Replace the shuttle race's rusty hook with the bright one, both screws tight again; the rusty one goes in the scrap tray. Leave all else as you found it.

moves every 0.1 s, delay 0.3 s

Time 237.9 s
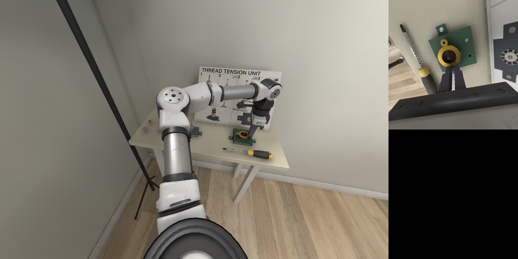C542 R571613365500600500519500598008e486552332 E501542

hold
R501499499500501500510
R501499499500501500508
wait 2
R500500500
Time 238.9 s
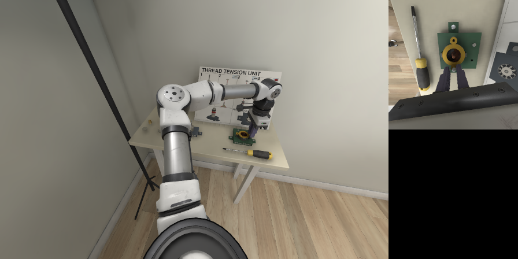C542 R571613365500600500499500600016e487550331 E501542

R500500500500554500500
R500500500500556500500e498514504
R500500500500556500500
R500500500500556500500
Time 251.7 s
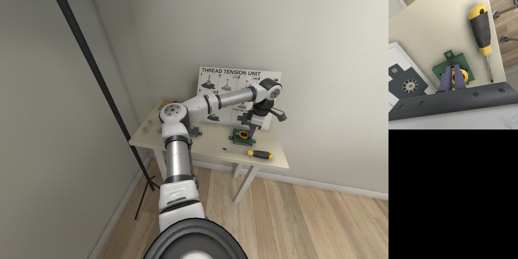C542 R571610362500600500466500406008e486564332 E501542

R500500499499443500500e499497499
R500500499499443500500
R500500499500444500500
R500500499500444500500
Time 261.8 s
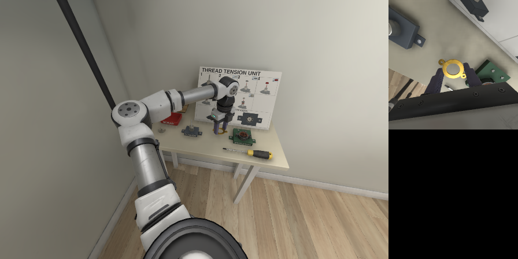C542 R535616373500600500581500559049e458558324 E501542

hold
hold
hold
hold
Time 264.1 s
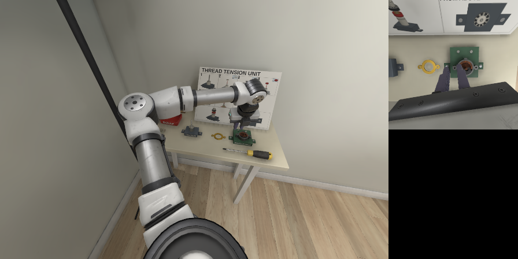C542 R557603366507594532600494496018e465550322 E501542

R503504499
R501502500501501500500
hold
hold
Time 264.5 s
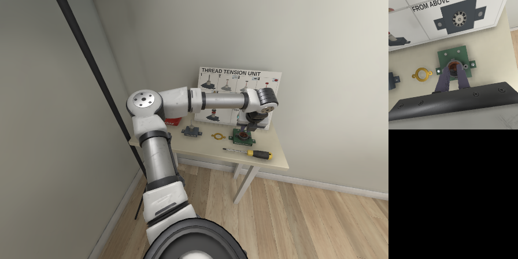C542 R564605364508591540598500480018e470549323 E501542

hold
hold
hold
R499500501
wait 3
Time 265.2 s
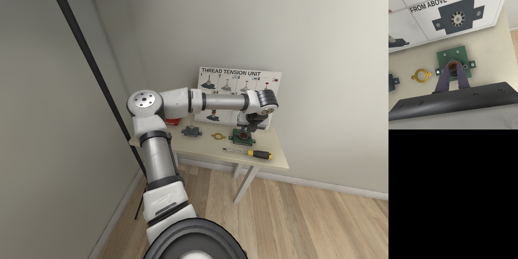C542 R564606364509591541598500479018e470549323 E501542

R500502499
R500505499
R500509499
R500512500
R500510500
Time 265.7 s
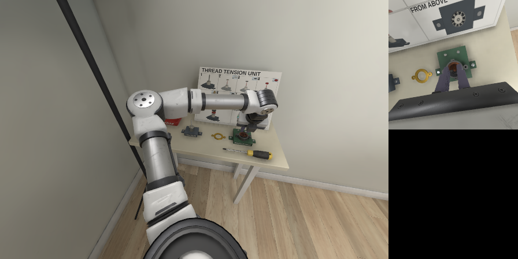C542 R564606364509591541598500479018e469549323 E501542

R500506500
hold
R500501500
R500500500500500500482
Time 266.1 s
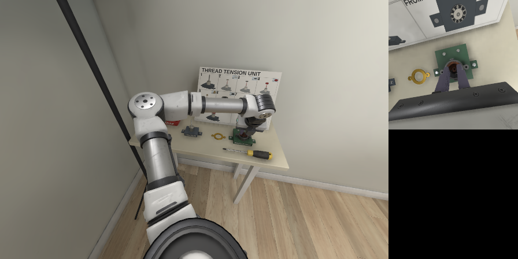C542 R564610364509591541598500479018e469551324 E501542

hold
R500500500
hold
hold
hold
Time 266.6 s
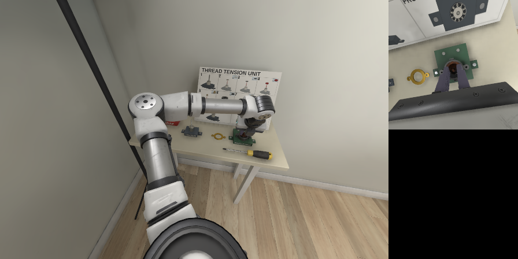C542 R564611364509591541598500479016e469552324 E501542

hold
R500499500
R500498500
R500495500
R500492500
R500489500
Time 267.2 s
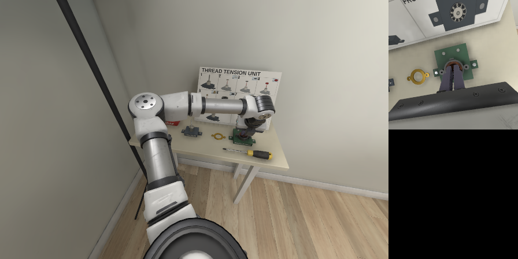C542 R564611364509591541598500479005e469551324 E501542

R500487500
R500489500
R500493500
R500497500
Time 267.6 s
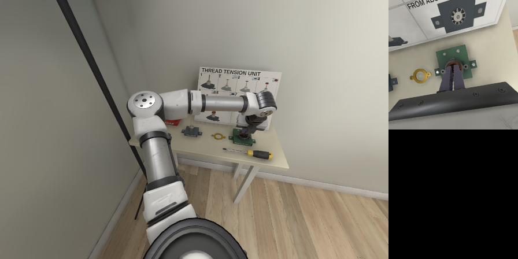C542 R564607364509591541598500479005e469550323 E501542

hold
hold
R495496502500499500500
R489491505500498500500
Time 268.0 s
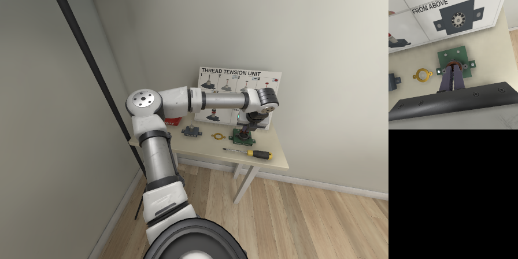C542 R564604364509591541598500479005e469549323 E501542

R476488512499496500500
R465488517499495500500
R457491521500494500500
R454495522500494500500
R452498523500494500500
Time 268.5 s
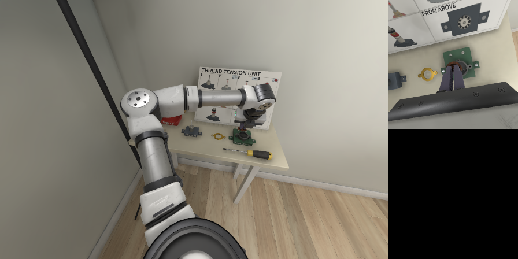C542 R559601367507591541598500482005e466547321 E501542

R452500523500494500500
R452502522500494500500
R452504522500494500500
R452504521500494501500
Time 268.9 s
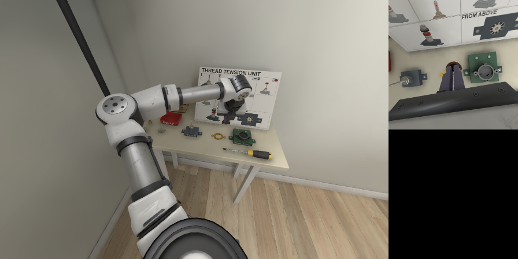C542 R540599376504591541600500490005e454548314 E501542

R452504520500494501500
R452504520500494500500
R451504520500494500500e484511488
R451504519500494500500
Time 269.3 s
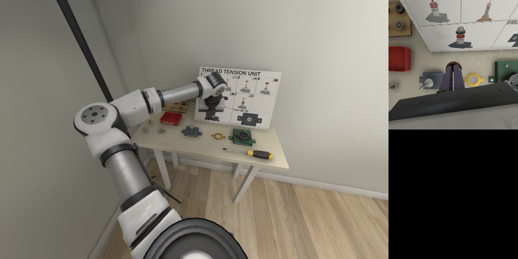C542 R519600385500591541600500499005e445551308 E501542

R451504517501494500500
R451504516501494500500
R451504516500494501500
R452506515500494501500
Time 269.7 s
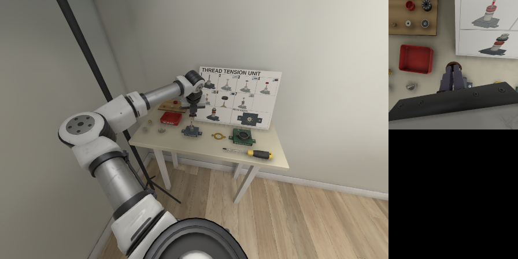C542 R498604397497591541600500508005e438557307 E501542

R457507513501495500500
R469508509501496500500
R482508505500497500500
R492505502
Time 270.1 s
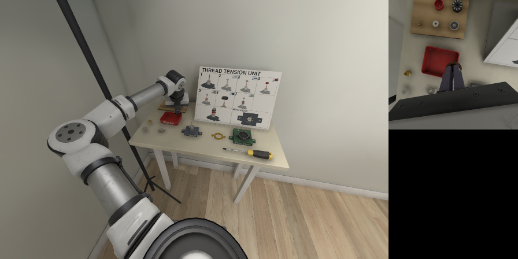C542 R477606404493591540599500516005e434559303 E501542

hold
hold
hold
hold
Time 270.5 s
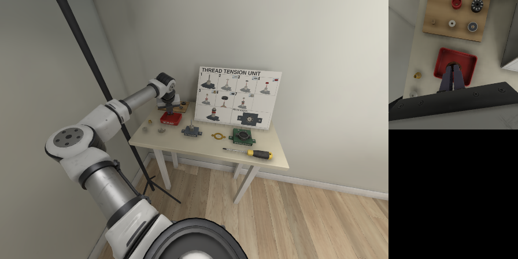C542 R468609407492591541598500521005e432562302 E501542

hold
R501499500
hold
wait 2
R500503500
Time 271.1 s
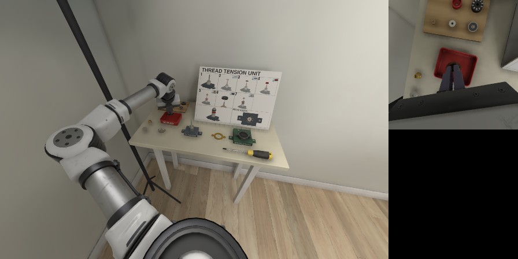C542 R468609407492591541598500521005e432562302 E501542

R500508500
R500514500
R500518500
R500518500
R500515499
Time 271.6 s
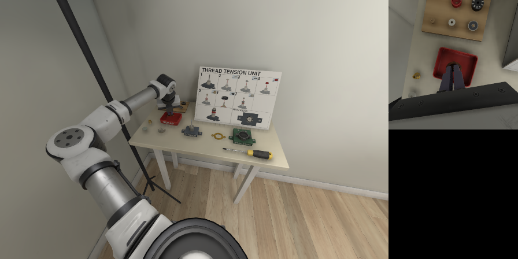C542 R468611407492591541598500521005e432562302 E501542

R500509499
R500505500501500500515
hold
R500502500
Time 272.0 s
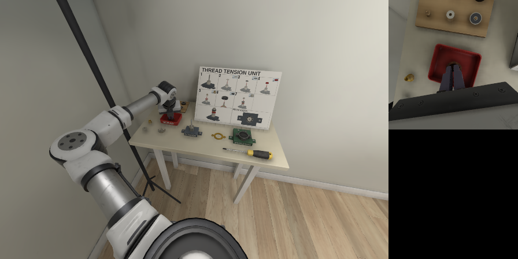C542 R468618406492591540598500521005e431565302 E501542

hold
hold
hold
hold
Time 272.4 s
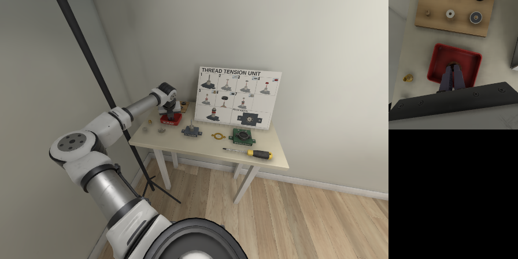C542 R468618407492591541598500521014e431566302 E501542

hold
R500496500
R500492499499500500500
R499484496496501500500
R497479490493502500500
R493482479489503499500
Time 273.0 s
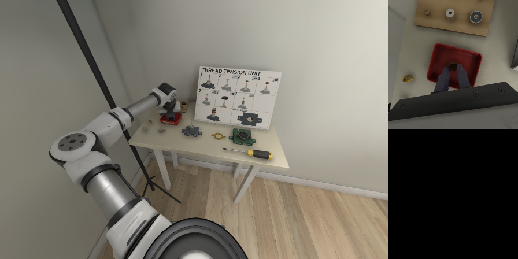C542 R468618407492591541598500521020e431566302 E501542

R488490468485505498500
R486496464484505498500
R485499464484505498500
R486503466485505497500
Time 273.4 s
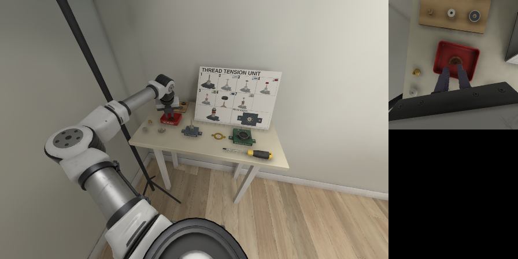C542 R466611402493594532598501518020e431562301 E501542

R488507471487505497500
R492509481490503498500
R497509491493502499500
R499506497
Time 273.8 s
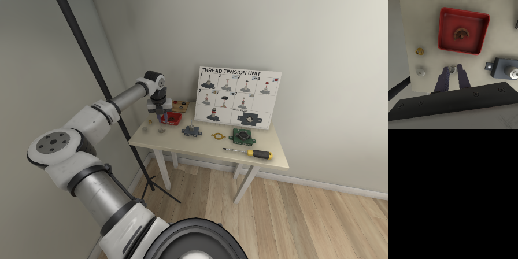C542 R460610387498599511600501510020e428560296 E501542

hold
hold
hold
R500501502
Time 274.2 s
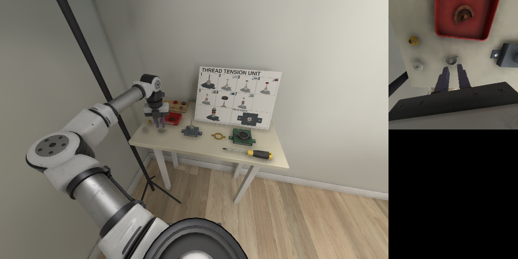C542 R458614381500600500600500506020e428562296 E501542

R499503504
R499507507
R498511508
R499512505
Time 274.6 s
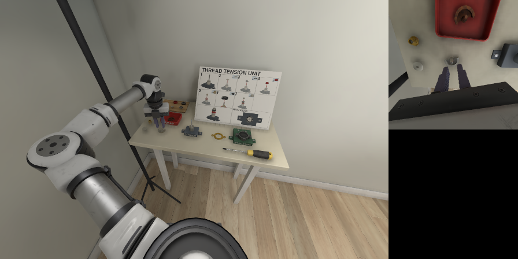C542 R458614382500600500600500506020e428562296 E501542

R500511502
R500508500
R500505500
hold
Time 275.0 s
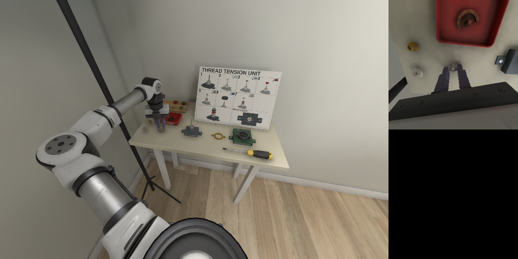C542 R457618384500600500600500506020e429564298 E501542

hold
R500500500500500500480
hold
hold
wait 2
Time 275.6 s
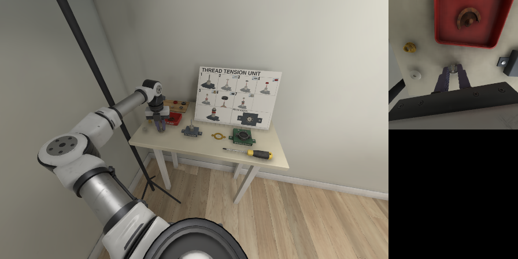C542 R457620384500600500600500506020e429565298 E501542

hold
R500499500
R500494500
R500489500
R500486500
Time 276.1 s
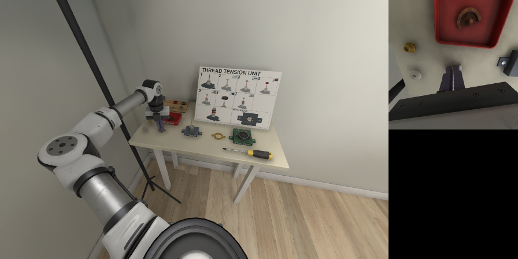C542 R457620384500600500600500506005e429565298 E501542

R500486500
R500491500
hold
hold
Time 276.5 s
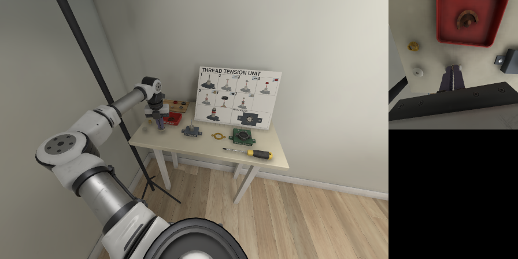C542 R457616384500600500600500506005e429563298 E501542

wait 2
R501498500500503500500
R503496500500506500500
R506491499499511500500
R509488498499515500500
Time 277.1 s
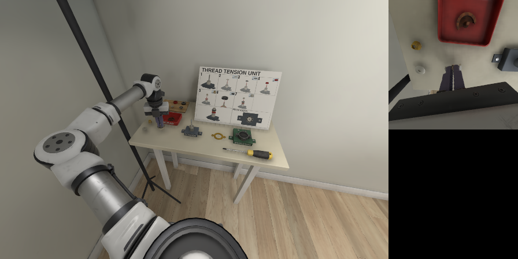C542 R457614384500600500600500506005e429562298 E501542

R511486498499518500500
R513485498499519500500
R514485497499519500500
R515486497499519500500
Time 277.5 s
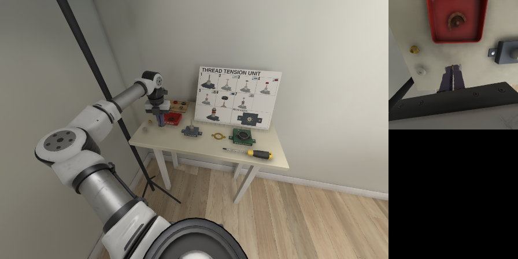C542 R460611384500600499600500491005e430561299 E501542

R516487497499519500500
R517487497499519499500
R517487497499519499500
R518488497499519500500
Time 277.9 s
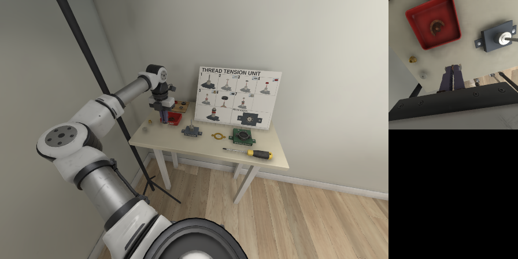C542 R466605383499600498593500464005e432558300 E501542

R519489497499519500500
R519490496499519499500
R519491496499519499500
R520491496499519499500
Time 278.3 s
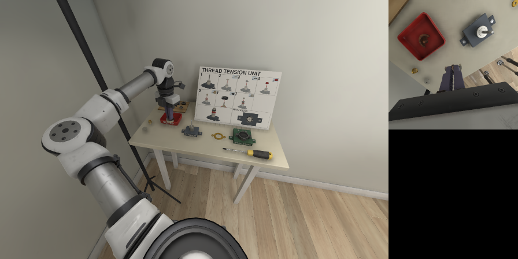C542 R473599381499600497579499439005e434556303 E501542

R521492496499519499500
R521492496499519499500e509489505
R521494496499519499500e510486505
R522494496499519499500e509493507
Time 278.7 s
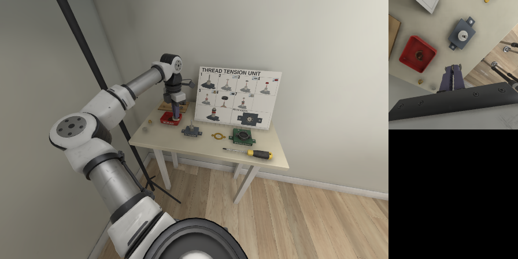C542 R481595380499600496558497419005e437555305 E501542

R523495496499519499500
R523496496498519499500
R523497495498519499500
R523498495499519499500
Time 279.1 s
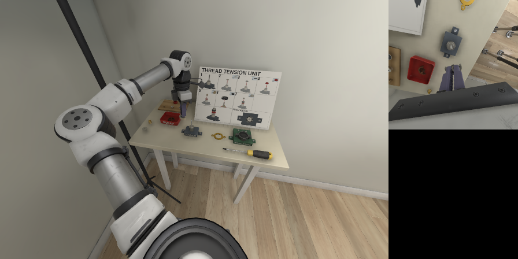C542 R491590375499600495533495406005e441549304 E501542

R523499496499519499500
R524499496499519498500
R525500496499519498500
R524500495499519499500
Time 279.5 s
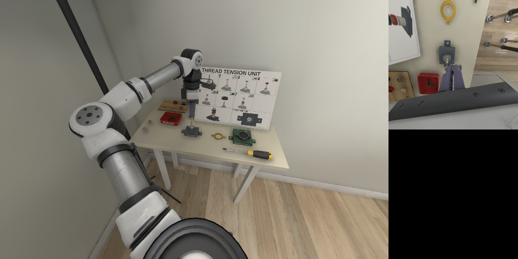C542 R501589373498600493505493400005e445550308 E501542

R524501495499519499500e513499509
R525502496499519498500e513492506
R525503496499519498500e514493507
R525503496499519498500e514499509
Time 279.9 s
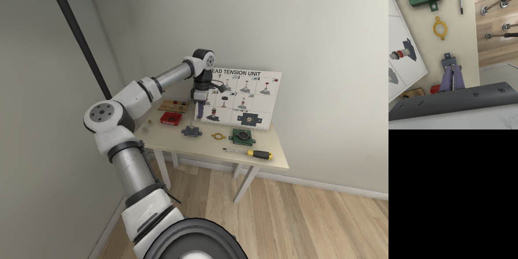C542 R511589371498600492477491403005e450551313 E501542

R525504496499519498500
R525505496498519498500
R525505496499519498500
R525506497499519498500
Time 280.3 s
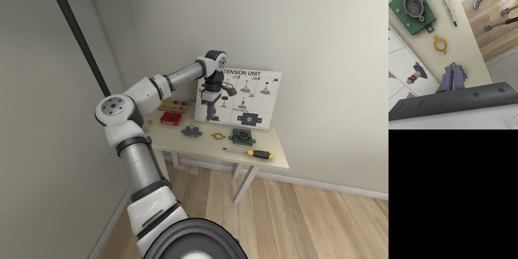C542 R522590369498600491450491414005e456549316 E501542

R525507496499519498500
R525507496498519498500
R525507496499519498500e517496507
R525508497499518498500e517493505
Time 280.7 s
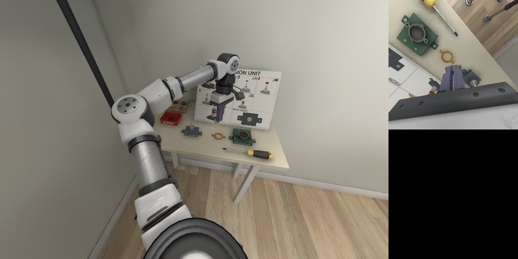C542 R532594370498599489427491432005e462554324 E501542

R525509497499518498500e518499507
R525510497499519498500
R524511498499519497500
R524511497499519497500
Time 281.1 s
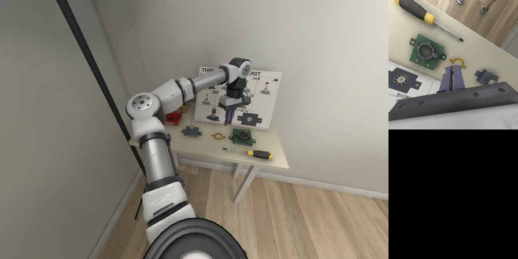C542 R543595366497599488411492455005e470551324 E501542

R523512497499519497500
R522512498499519498500
R519513499498518498500
R516513498498517498500
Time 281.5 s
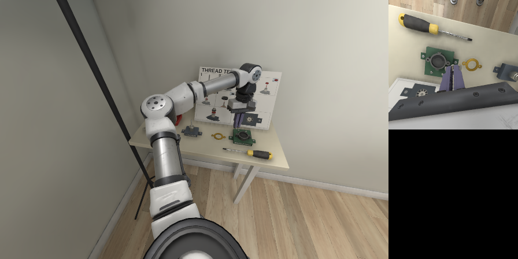C542 R554600364498599487402495481005e477555328 E501542

R511511499499512498500
R507507499500508498500
hold
R500501500
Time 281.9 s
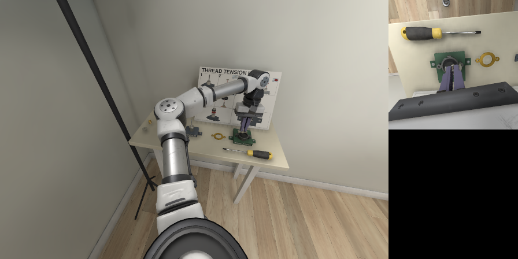C542 R562605364497599485400498509005e484559331 E501542

hold
R500500500
hold
R500501501
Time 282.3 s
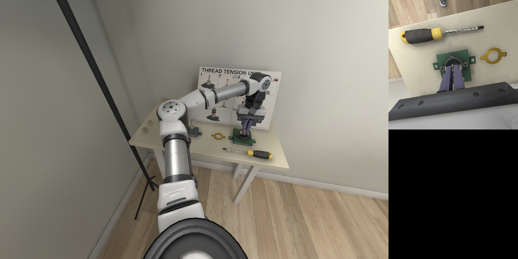C542 R564607363497599485401500516005e485561331 E501542

R500503501
R500504501
R500504501
R500503501
R500502502501500500500
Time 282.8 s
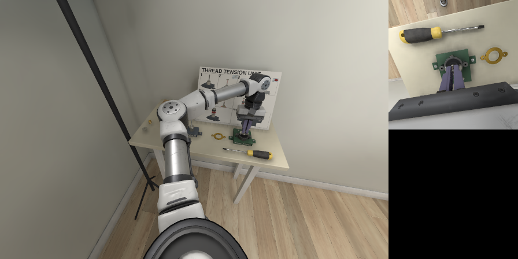C542 R564608364497599485401500516005e485561331 E501542

R500502501505500499500
R500503500509500498500
R500504500510500498500
R500504500508500499500
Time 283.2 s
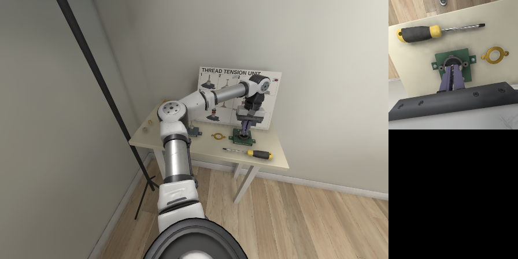C542 R564609364497599486401500516005e485562331 E501542

R500504500505500499500
R500503500503500499500
R500502500
hold
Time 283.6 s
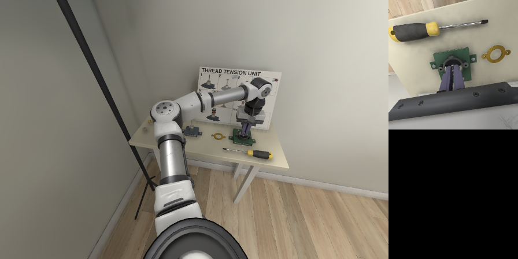C542 R564611364500600499401500516005e481561330 E501542

hold
R500501500500500500515
hold
hold
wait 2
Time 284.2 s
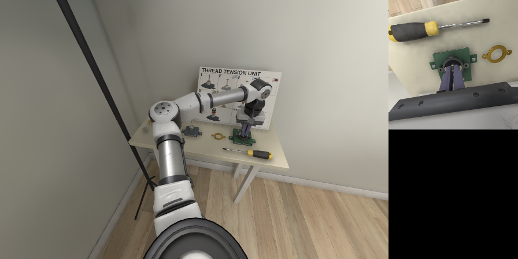C542 R564611364500600501401500516005e480561330 E501542

hold
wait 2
R500496500
R499491500500499500510
R495485501500495500500
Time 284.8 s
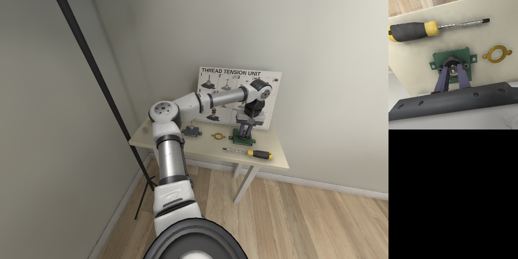C542 R564612364500600501401500516020e480561330 E501542

R489482503500490500522
R481485504500485500500
R475491505500483500523
R472497506499482500500
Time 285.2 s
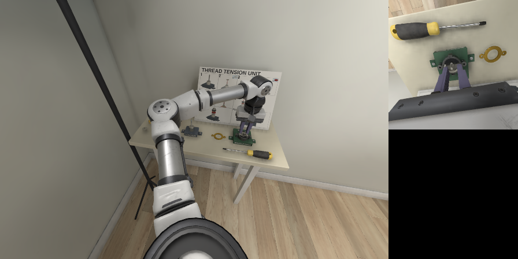C542 R562607364500600501401500511023e479559329 E501542

R471500506499482500510
R471503506500482500500
R472506505500482500500
R474511505499482500500
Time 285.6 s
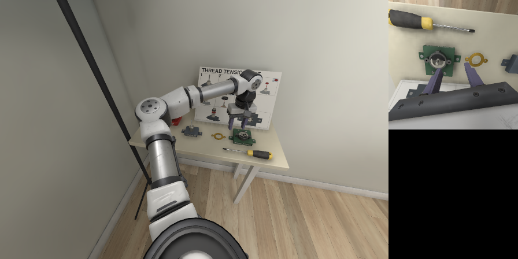C542 R552604366500600500401500485060e472556326 E501542

R476515504499482500500
R481519503500483501500
R486520502500485501500
R492516501500489500500
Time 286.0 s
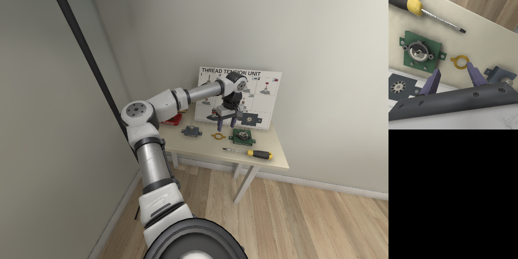C542 R540607369500600500409500460063e463557323 E501542

R496511501500492500500
hold
R500502500
hold
